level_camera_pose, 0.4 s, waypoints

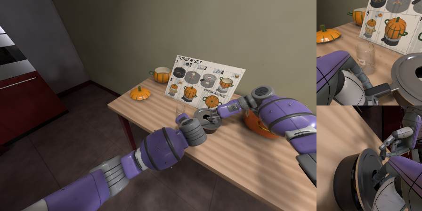R 322 449 404, -15 84 52, -93 6 -37, 42, tips 15 8 124, 15 87 125, 6 43 74, -10 41 66. L 162 454 336, 43 88 22, 42 2 -91, 5, tips 16 -34 124, 16 -62 125, 7 -45 62, -10 -43 56. Base. Head 5 43. Camera 506, 0 68 74, 100 0 0
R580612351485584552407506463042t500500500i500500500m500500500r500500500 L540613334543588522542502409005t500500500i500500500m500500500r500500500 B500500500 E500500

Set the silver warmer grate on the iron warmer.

R580610351485584552407506463043t500499500i500501500m500500501r500500499 L541613334538590520542503409000t503467485i505531485
